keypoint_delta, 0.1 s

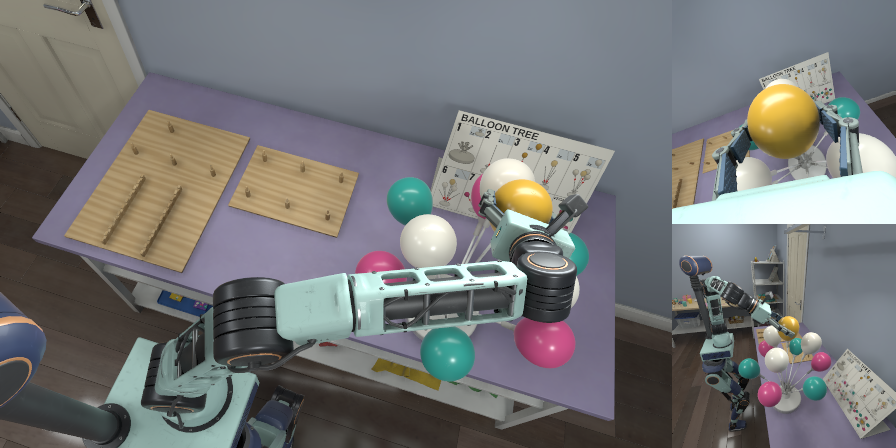R 353 691 424, 27 60 75, 93 4 -37, 97. Base. Camera 1225, 4 87 49, 100 -5 0

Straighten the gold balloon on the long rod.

R495500501505502498497498502 B500500500
